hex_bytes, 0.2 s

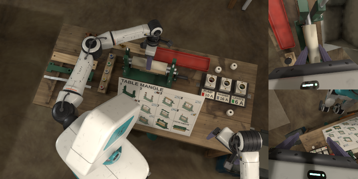R 326 1064 100, 0 100 0, -71 0 70, 128. L 49 1291 573, -7 96 -27, -24 -28 -93, 48. Base. Camera 2214, -3 95 31, 100 3 0

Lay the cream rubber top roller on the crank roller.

8008008008008008000007F98018188067FC7FA8CD800800800
